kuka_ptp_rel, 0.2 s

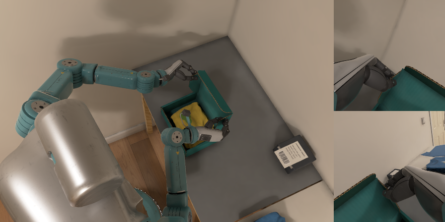R joints 27 0 -47 99 -51 -88 139, 558 -81 208, 89 19 -42, 21 -98 1, 3, tips 17 39 123, 22 59 127, 4 56 126. L joints 54 41 -68 99 -4 -41 145, 626 131 210, 54 -72 -43, -80 -60 -1, 0, tips 17 -38 124, 21 -54 127, 4 -51 125. Torso joints 345. Base. Camera 89 -273 1254, 30 32 -90, 73 -68 0

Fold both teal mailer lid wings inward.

R: PTP_REL {A1 0.03, A2 -0.07, A3 -0.04, A4 -0.09, A5 -0.05, A6 -0.01, A7 0.02}
R: GRIP(0.0)
L: PTP_REL {A1 -0.07, A2 0.09, A3 0.08, A4 0.03, A5 -0.09, A6 0.16, A7 0.04}
L: GRIP(8.9)
L: SET_thumb({thumb_x -0.9, thumb_y 13.8, thumb_z 3.4})
L: SET_index({index_x 0.7, index_y -7.7, index_z 2.5})
L: SET_middle({middle_x 0.4, middle_y -2.3, middle_z 0.8})
